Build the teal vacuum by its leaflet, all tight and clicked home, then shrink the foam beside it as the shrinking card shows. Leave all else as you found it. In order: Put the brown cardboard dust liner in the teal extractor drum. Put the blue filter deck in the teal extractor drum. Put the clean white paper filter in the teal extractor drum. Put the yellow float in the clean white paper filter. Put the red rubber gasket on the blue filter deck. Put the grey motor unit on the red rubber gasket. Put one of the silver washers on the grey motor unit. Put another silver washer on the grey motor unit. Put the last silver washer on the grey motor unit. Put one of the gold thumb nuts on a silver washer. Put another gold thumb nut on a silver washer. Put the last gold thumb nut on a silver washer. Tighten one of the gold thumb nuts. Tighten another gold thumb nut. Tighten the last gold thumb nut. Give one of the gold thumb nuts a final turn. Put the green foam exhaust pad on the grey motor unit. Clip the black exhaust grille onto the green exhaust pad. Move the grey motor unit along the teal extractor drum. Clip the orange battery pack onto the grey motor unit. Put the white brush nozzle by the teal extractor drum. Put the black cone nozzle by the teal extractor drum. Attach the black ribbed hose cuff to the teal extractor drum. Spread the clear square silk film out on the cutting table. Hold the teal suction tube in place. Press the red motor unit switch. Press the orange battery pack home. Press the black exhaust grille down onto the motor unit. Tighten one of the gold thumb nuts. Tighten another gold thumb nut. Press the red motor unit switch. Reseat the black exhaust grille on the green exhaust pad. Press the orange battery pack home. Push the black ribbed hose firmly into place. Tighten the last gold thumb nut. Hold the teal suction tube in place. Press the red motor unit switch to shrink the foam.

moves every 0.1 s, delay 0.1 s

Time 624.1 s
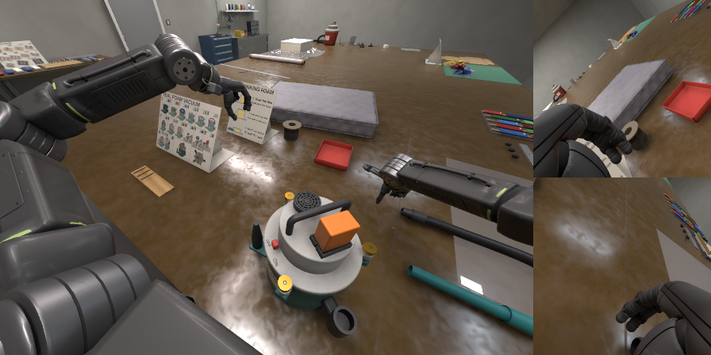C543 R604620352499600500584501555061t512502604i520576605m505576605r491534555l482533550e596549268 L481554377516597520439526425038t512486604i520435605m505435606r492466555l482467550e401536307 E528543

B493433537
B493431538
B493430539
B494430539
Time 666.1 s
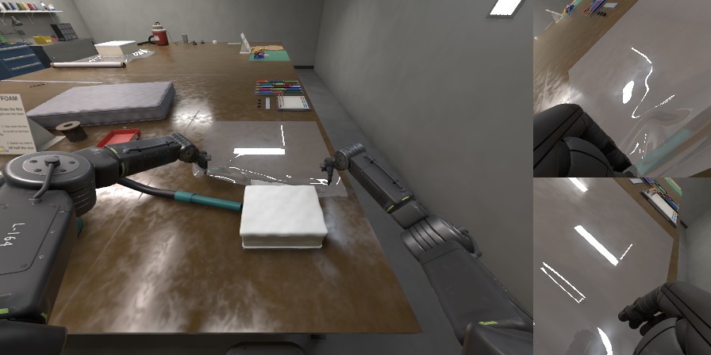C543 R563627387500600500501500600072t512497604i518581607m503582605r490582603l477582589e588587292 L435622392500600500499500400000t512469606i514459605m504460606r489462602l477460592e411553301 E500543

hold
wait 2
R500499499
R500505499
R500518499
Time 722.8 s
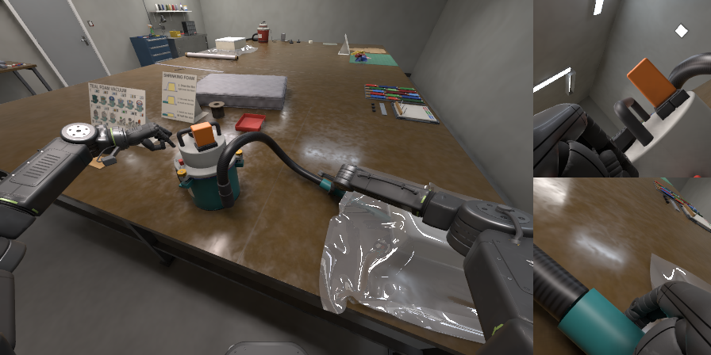C543 R568637376486598511558499581024t515518604i519556605m507554605r491537547l482535543e600572290 L424578372553577536437564457000t518463568i515461604m505463562r491466556l481467550e384569275 E500543

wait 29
R501500499500500500500t502529490i499485495m498486494
Rt500509498i500495499m499496498
Rt500499500i500501500m500501500
R500499499t500499500m500501500
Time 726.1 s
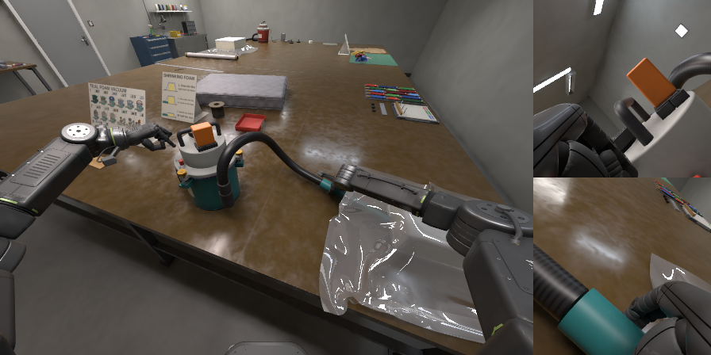C543 R568637376486599510558499581025t515518604i519557605m507554605r491537547l482535543e600572290 L424578372553577536437564457000t518463568i514460604m505463562r491466556l481467550e384569275 E500543

Rt500499500i499502500m500502500
Rt500499500i500502500m500502500
Rt500496500i500506500m500508500r500500501l500500501
Rt499490500i500511500m500516499
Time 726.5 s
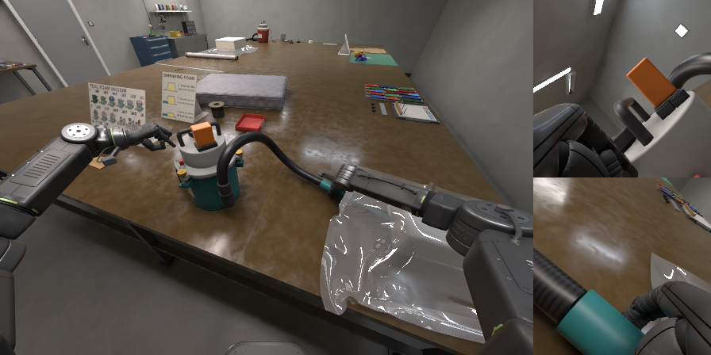C543 R568637376486598511558499581031t514515604i519559605m507557605r491536547l482535543e600573290 L424578372553577536437564457000t518463568i514460604m505463562r491466556l481467550e384569275 E500543

Rt498483500i500515500m500520499r500497504l500498504
Rt498485500i501513500m498514500r500498506l500499503
Rt499494500
Rt500501500m499501500l501499502
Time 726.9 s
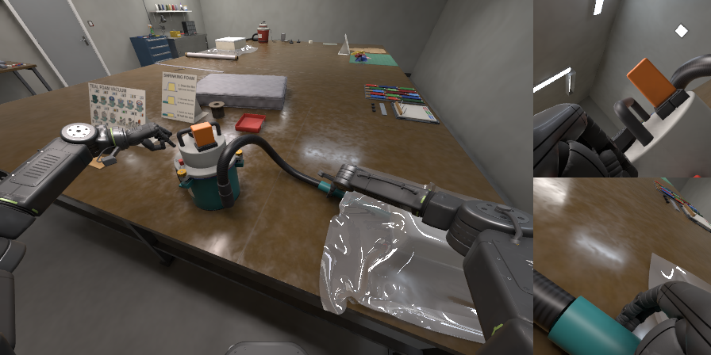C543 R568637376486598511558499581063t513500604i519574606m507576605r491534551l481533546e600572290 L424578372553577536437564457000t518463568i514460604m505463562r491466556l481467550e384569275 E500543

Rr500500502l501499503
Rt500502500
hold
Rr500500501
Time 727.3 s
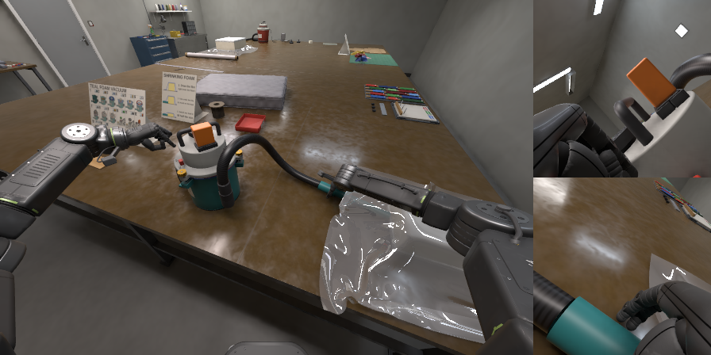C543 R568637376486598511558499581065t513500604i520577605m506577605r491534555l482533549e600572290 L424578372553577536437564457000t518463568i514460604m505463562r491466556l481467550e384569275 E500543

hold
hold
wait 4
R500497498
R501490498
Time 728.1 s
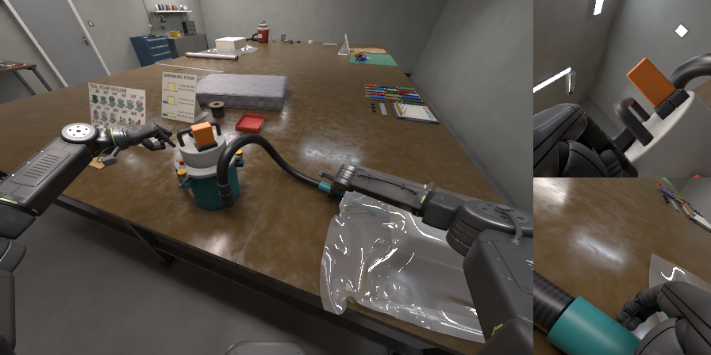C543 R568637376486598511558499581064t513501604i520577605m506577605r491534556l482533550e600572290 L424578372553577536437564457000t518463568i514460604m505463562r491466556l481467550e384569275 E500543

R501482499
R501477499
R500473499
R502468498499498499500
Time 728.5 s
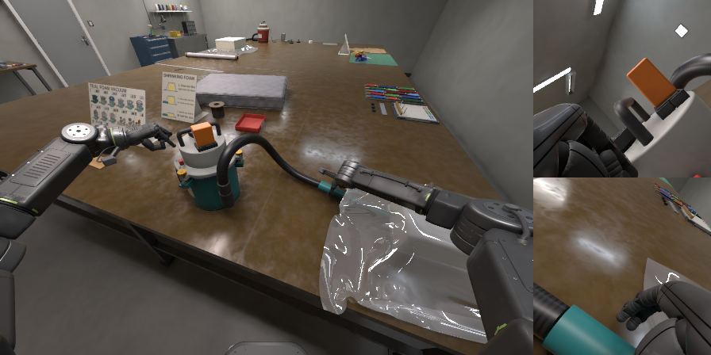C543 R568632376486598511558499581064t513501604i520577605m506577605r491534556l482533550e602570289 L424578372553577536437564457000t518463568i514460604m505463562r491466556l481467550e384569275 E500543

R505463497499496498500
R510454496498493496500e510476496
R513447495497490495500
R516442494496489494500
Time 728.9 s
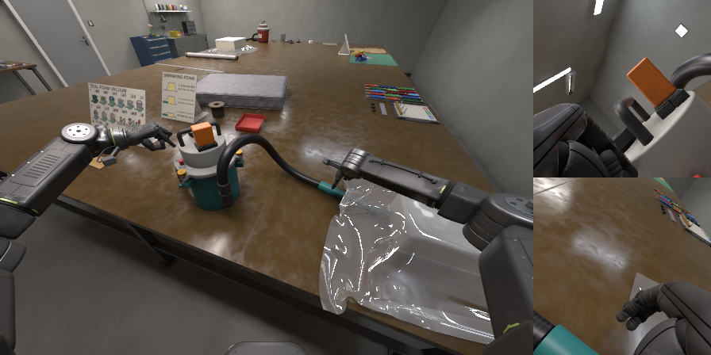C543 R570621375488599509555499583064t513501604i520577605m506577605r491534556l482533550e604565288 L424579372553577536437564457000t518463568i514460604m505463562r491466556l481467550e384569275 E500543

R517441492496488493500
R519442490496488493500
R523444488496488493500
R527447484497488495500
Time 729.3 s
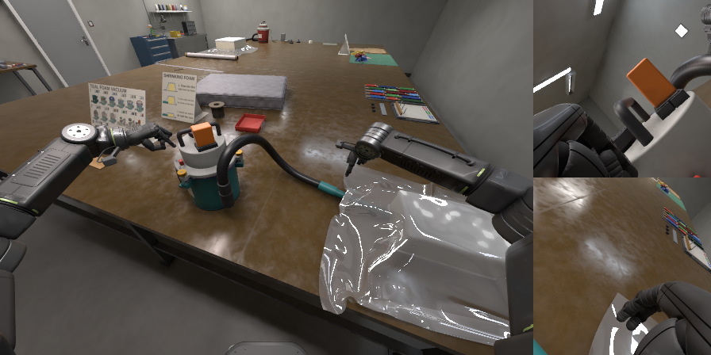C543 R575601373495600504543499590064t513501604i520577605m506577605r491534556l482533550e609556285 L424579372553577536437564457000t518463568i514460604m505463562r491466556l481467550e384569275 E500543

R532452480498490496500e518482477
R537457475499491498500e520485473
R541463472499492499500e521487468
R544468469499493500500
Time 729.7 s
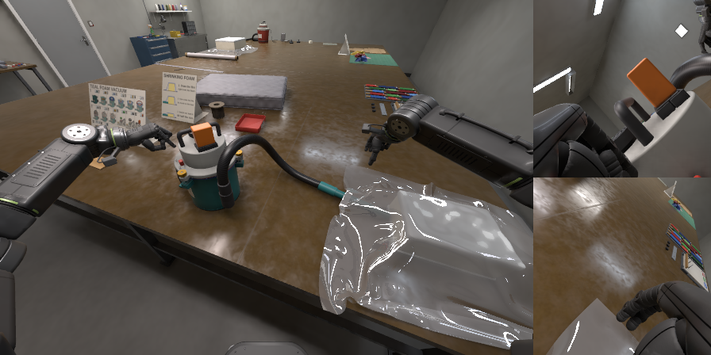C543 R586585367500600501531499595064t513501604i520577605m506577605r491534556l482533550e615551277 L424579372553577536437564457000t518463568i514460604m505463562r491466556l481467550e384569275 E500543

R545471468500494500500
R545473467500494500500
R546474466500494500500
R546474466499493500500
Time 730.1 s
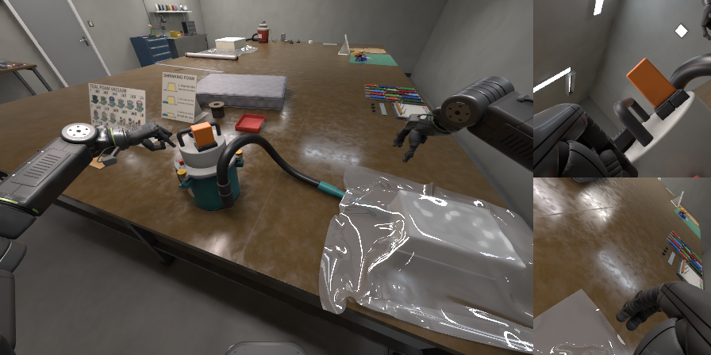C543 R601574357500600501523499597064t513501604i520577605m506577605r491534556l482533550e622548264 L424578372553577536437564457000t518463568i514460604m505463562r491466556l481467550e384569275 E500543

R546474466499493500500
R546474467499494500500
R544474468500494500500
R538478471500495500500
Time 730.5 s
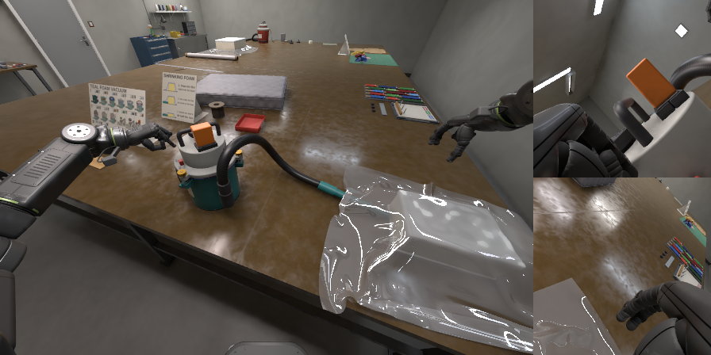C543 R617565346500600501515499599064t513501604i520577605m506577605r491534556l482533550e626548253 L424578372553577536437564457000t518463568i514460604m505463562r491466556l481467550e384569275 E500543

R532481475500495500500
R528483479500496499500e501495488
R520488485e501492491 Le500498501
R511493491
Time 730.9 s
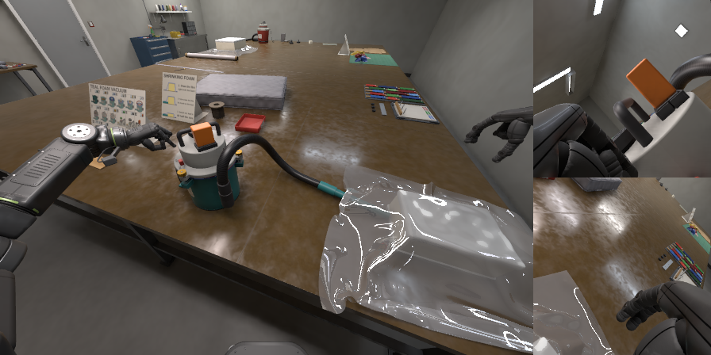C543 R629558337500600501509499600064t513501604i520577605m506577605r491534556l482533550e627548247 L424579372553577536437564457000t518463568i514460604m505463562r491466556l481467550e384569276 E500543

R504497495500499500500
hold
hold
hold
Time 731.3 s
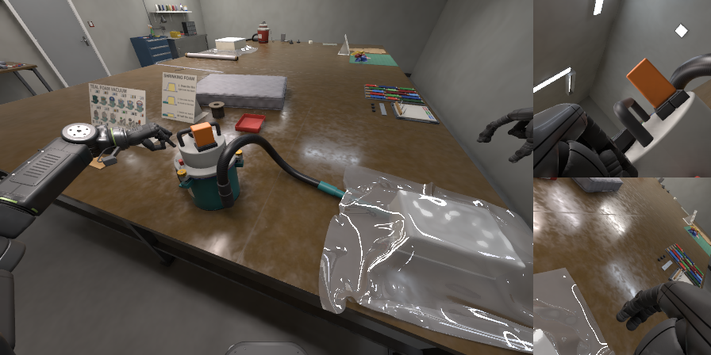C543 R632556335500600501508499600064t513501604i520577605m506577605r491534556l482533550e628547245 L424578372553577536437564457000t518463568i514460604m505463562r491466556l481467550e384569275 E500543

E496500
E476500
E445500
E413500
E393500
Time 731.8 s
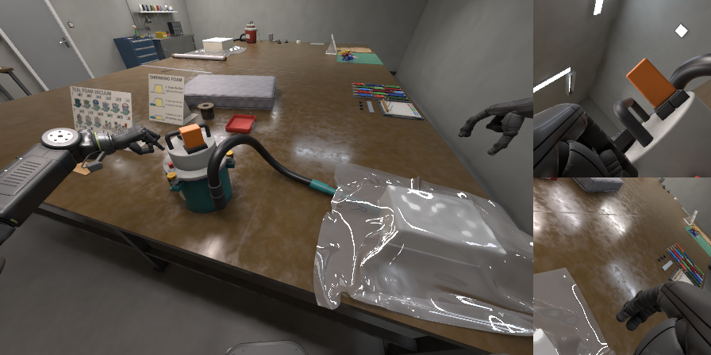C543 R622556346500600501499499600064t513501604i520577605m506577605r491534556l482533550e626547256 L411579365550577541441564451000t518463568i514460604m505463562r491466556l481467550e380569265 E495543

E392500
R500499499 E410500
E443500
hold
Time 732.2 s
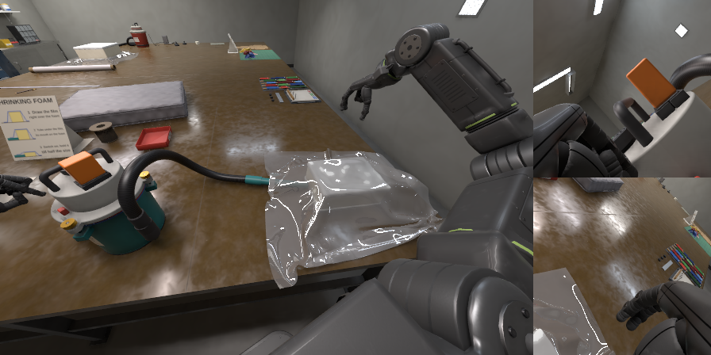C543 R553556390500600501452499588064t513501604i520577605m506577605r491534556l482533550e598547312 L358579308525577559470564429000t518463568i514460604m505463562r491466556l481467550e377569205 E467543

hold
hold
hold
hold
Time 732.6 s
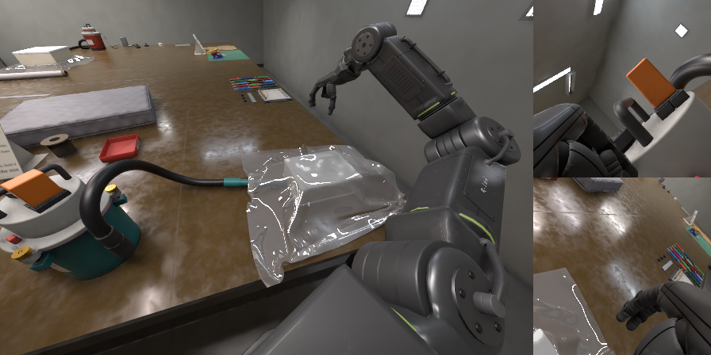C543 R543556393500600501447499585064t513501604i520577605m506577605r491534556l482533550e593547318 L353579300522577560475564428000t518463568i514460604m505463562r491466556l481467550e379569198 E464543

hold
R477510497499500502500t500498500i500502500m499502500 L500475499
R453521496498499503500t500496500i500504500m499504500 L499453499499499501500
R436529494497499504500 L494446499496494500500
R432531492496499505500 L487456500493487500500
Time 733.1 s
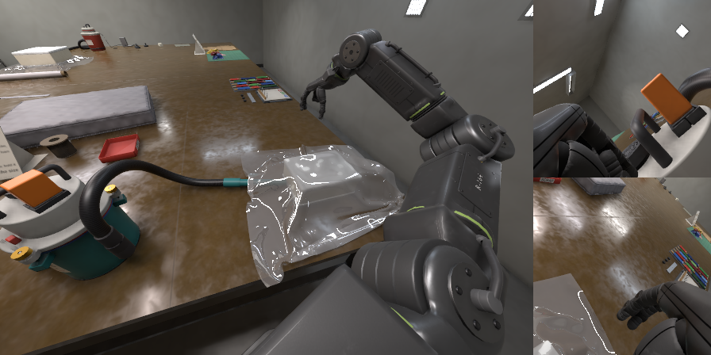C543 R534561392498600499447500585070t512498604i520580605m505580605r491534556l482533550e591546319 L353569300521577560475564427000t518463568i514460604m505463562r491466556l481467550e378566199 E464543

R431532488496498505500 L484470498489480500500
R432532483497498506500 L485479494487476500500
R433533478497498506500e477498516 L491485487485474500500
R435533473497498506500e477497515 L498486480485473500500
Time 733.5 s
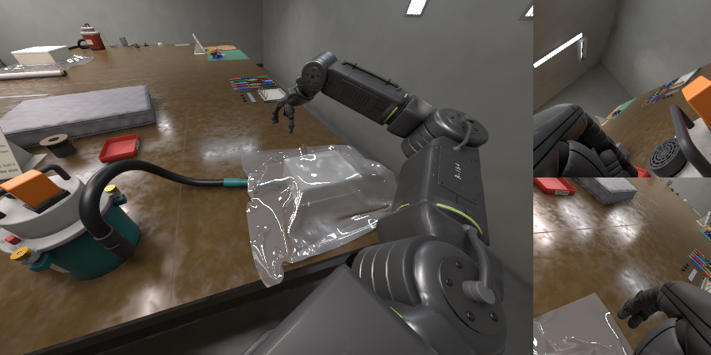C543 R510572388493600495445500584072t512497604i520581605m505581605r491534556l482533550e585546325 L348560299508585552493553415000t518463568i514460604m505463562r491466556l481467550e378558197 E464543

R437533469496498506500 L507487471485473499500
R439532465496498506500 L516488464485473499500
R441532461496499506500 L526488456485473499500
R443532458497499506500 L531489453486474500500
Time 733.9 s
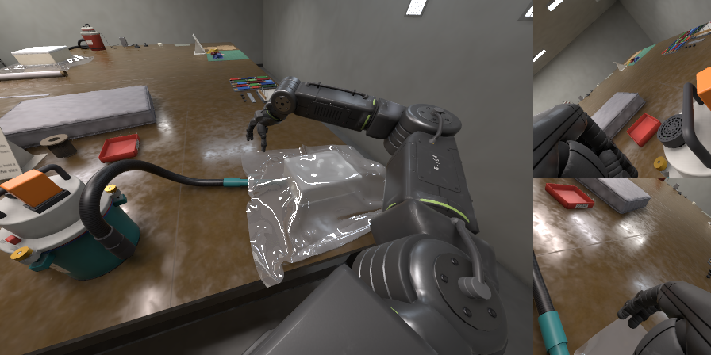C543 R488583378487599490443501582072t512497604i520581605m505581605r491534556l482533550e577545330 L350556289495593536521536409000t518463568i514460604m505463562r491466556l481467550e379551187 E464543

R446531454497498506500 L524491464490481500500
R448531450497498505500e470503513 L513495479
R450530448496498505500
R453529450496498505500
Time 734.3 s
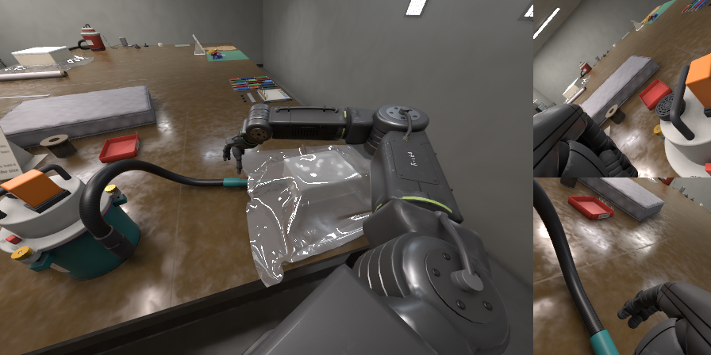C543 R469594363482597487442500581072t512497604i520581605m505581605r491534556l482533550e567547335 L356554278488596525540527412000t518463568i514460604m505463562r491466556l481467550e381548179 E464543

R468520464
hold
R497502493
R501500498500500501500
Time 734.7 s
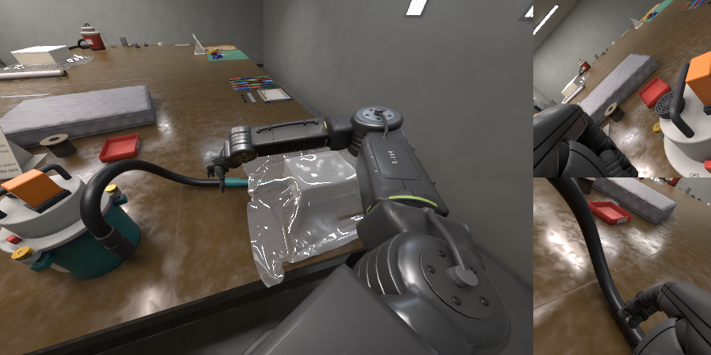C543 R459600352478596483441501581072t512497604i520581605m505581605r491534556l482533550e559549338 L357554277489596524540526412000t518463568i514460604m505463562r491466556l481467550e382548178 E464543

L502499500
hold
hold
hold
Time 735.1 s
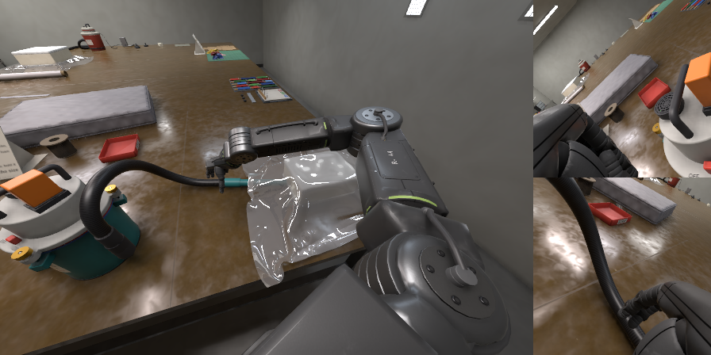C543 R459600352478596483441500581072t512497604i520581605m505581605r491534556l482533550e558549338 L357554277489596524540526412000t518463568i514460604m505463562r491466556l481467550e381548178 E464543

R501499500
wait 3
B500498499
B499491496
B498482492
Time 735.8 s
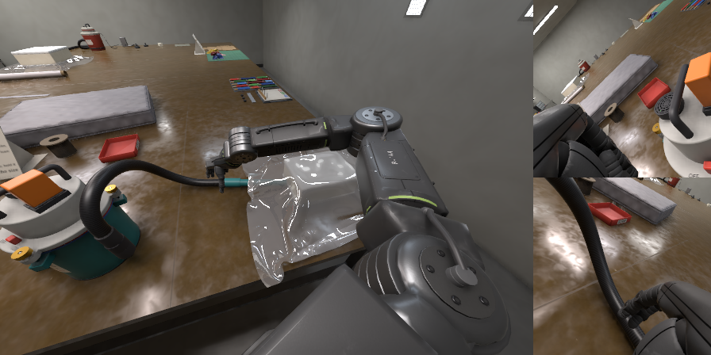C543 R459600352478596484441500581072t512497604i520581605m505581605r491534556l482533550e559549338 L357554277489596524540526412000t518463568i514460604m505463562r491466556l481467550e382548179 E464543

B498473487
B497464482
B496456478
B495449476
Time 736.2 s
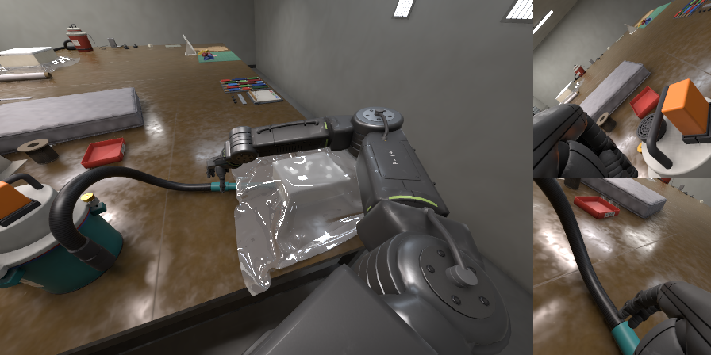C543 R460600352478596484441500581072t512497604i520581605m505581605r491534556l482533550e560549338 L357554278489596524540526412000t518463568i514460604m505463562r491466556l481467550e382548179 E464543

B494443473
B494439470
B494436468
B493433468
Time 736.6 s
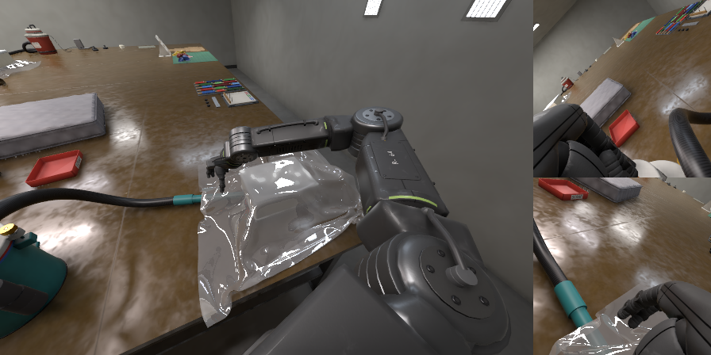C543 R459600352478596484441500581072t512497604i520581605m505581605r491534556l482533550e559549338 L357554277489596524540526412000t518463568i514460604m505463562r491466556l481467550e382548179 E464543

B493432468
B493433468
B493436468
B494439470
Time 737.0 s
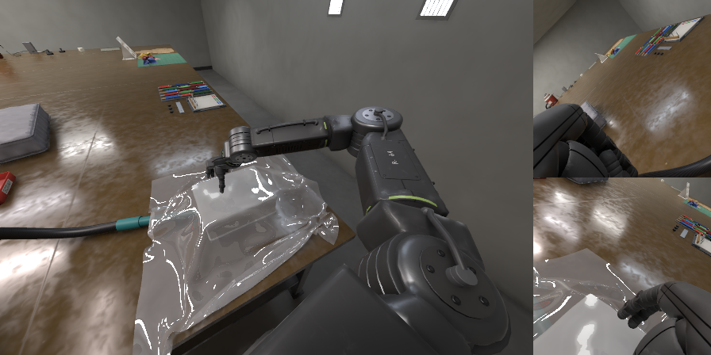C543 R459600352478596483441500581072t512497604i520581605m505581605r491534556l482533550e558549337 L357554277489596524540526412000t518463568i514460604m505463562r491466556l481467550e381548178 E464543

B494443472
B495449475
B496457479
B497464483
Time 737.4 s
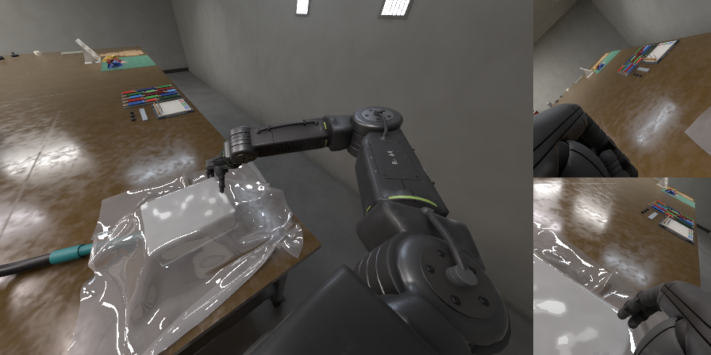C543 R459600352477596483441500581072t512497604i520581605m505581605r491534556l482533550e558549337 L357554277488596524540526412000t518463568i514460604m505463562r491466556l481467550e381548178 E464543

B497472487
B498482491
B500492496
hold
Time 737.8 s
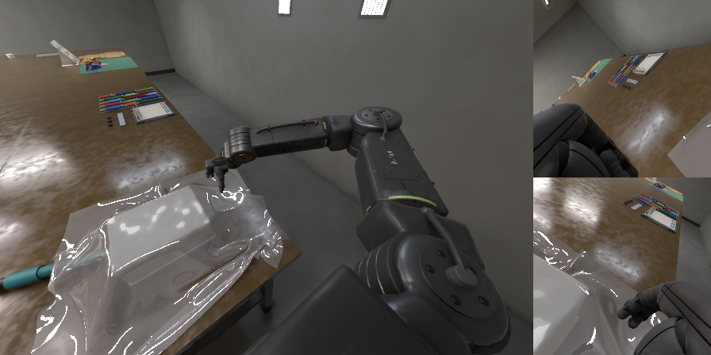C543 R458600351477596483441500581072t512497604i520581605m505581605r491534556l482533550e557549337 L356553277488596524540526412000t518463568i514460604m505463562r491466556l481467550e380548177 E464543

hold
hold
hold
hold
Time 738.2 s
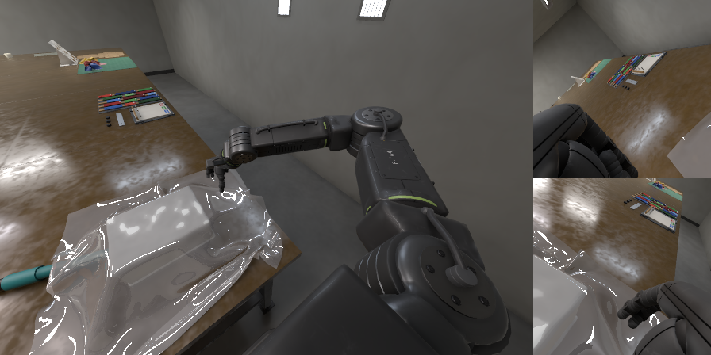C543 R459600352478596484441500581072t512497604i520581605m505581605r491534556l482533550e559549338 L357554277489596524540526412000t518463568i514460604m505463562r491466556l481467550e382548179 E464543

hold
hold
hold
R500510499
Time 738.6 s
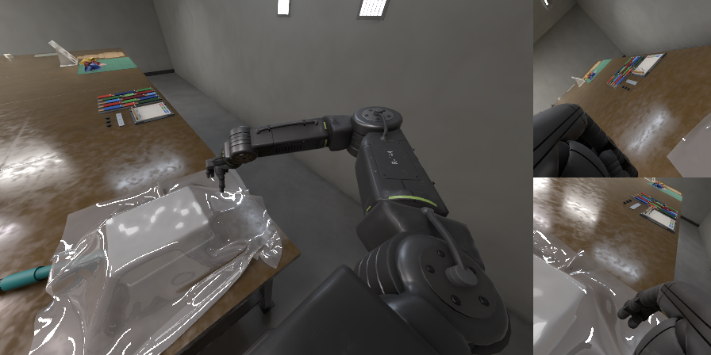C543 R459600352478596483441500581072t512497604i520581605m505581605r491534556l482533550e558549338 L357554277489596524540526412000t518463568i514460604m505463562r491466556l481467550e381548178 E464543

R500521498
R500530498
R500532498
R500532499501499500500
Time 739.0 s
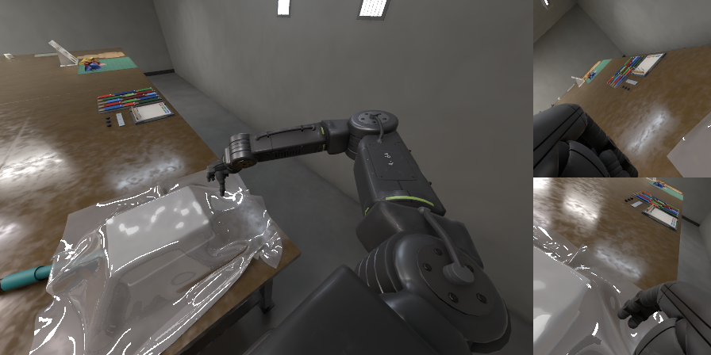C543 R458606352478596483441500581072t512497604i520581605m505581605r491534556l482533550e557552338 L357554277489596524540526412000t518463568i514460604m505463562r491466556l481467550e381548178 E464543

R500530499
R501526499
R502521500
R503517501e498506500
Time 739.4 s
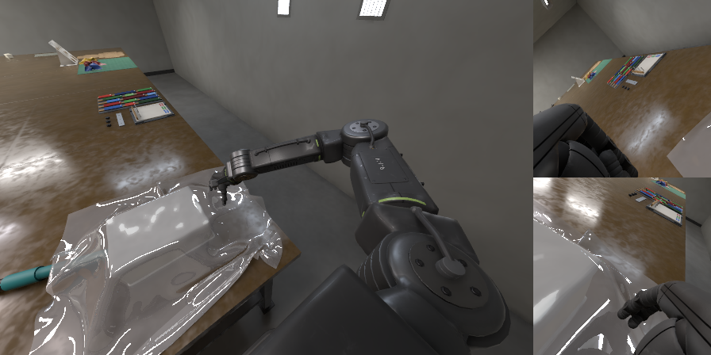C543 R458617351478596484440500580072t512497604i520581605m505581605r491534556l482533550e556557338 L357554277489596524540526412000t518463568i514460604m505463562r491466556l481467550e381548178 E464543

R503516501e498505500
R503516501e498506500
R504516501e498507500
R504516501e498507500
